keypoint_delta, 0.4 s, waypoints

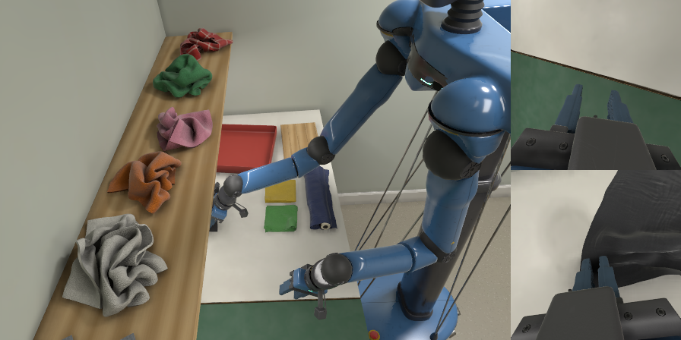R -264 1076 889, -54 84 1, 1 0 100, 12. L 21 1008 557, -52 83 21, 85 53 -1, 39. Base. Camera 1855, -5 68 73, 100 8 0

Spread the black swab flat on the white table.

R527504449492494494491495503 L500500500 B500500500
